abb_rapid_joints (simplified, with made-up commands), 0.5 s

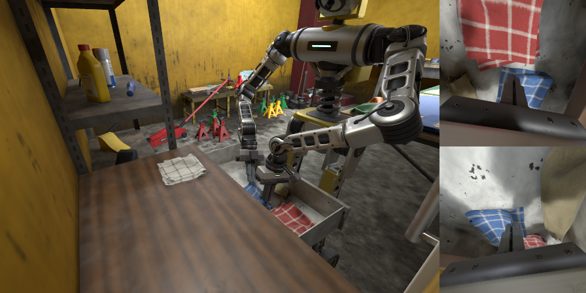R joints 27 30 -70 93 38 -44 -22, 386 -21 750, 27 49 -83, -96 22 -18, 3. L joints 59 27 -104 89 49 -61 -25, 413 102 753, 18 0 -98, 96 -22 18, 3. Torso joints 483. Base. Camera 854 517 1269, -45 -76 -46, -85 52 -2
T_ROB_R: MoveAbsJ [27.1,29.9,-69.9,93.1,37.8,-43.7,-21.6], v10, fine, tool0;
T_ROB_R: g_MoveTo 2.6;
T_ROB_L: MoveAbsJ [59.4,27.2,-104.0,89.5,48.7,-61.2,-24.8], v10, fine, tool0;
T_ROB_L: g_MoveTo 2.7;
Set_torso [483.2];
Set_base [0.0,0.0,0.0];

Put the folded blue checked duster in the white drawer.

T_ROB_R: MoveAbsJ [27.0,29.3,-70.5,90.9,39.8,-42.6,-23.0], v30, fine, tool0;
T_ROB_R: g_MoveTo 0.0;
T_ROB_L: MoveAbsJ [58.2,26.7,-104.2,87.9,49.2,-60.5,-25.4], v30, fine, tool0;
T_ROB_L: g_MoveTo 0.0;
